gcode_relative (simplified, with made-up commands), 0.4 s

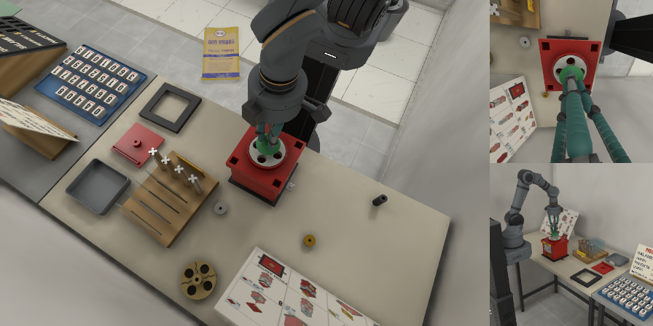R 464 82 216, 0 0 -100, -71 -70 0, 21. Base. Camera 755 191 754, -35 -21 -91, -50 86 -1

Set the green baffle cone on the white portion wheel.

G91 G1 X0.5 Y0.7 Z-6.5 A0.0 B0.0 C0.0 S0.1
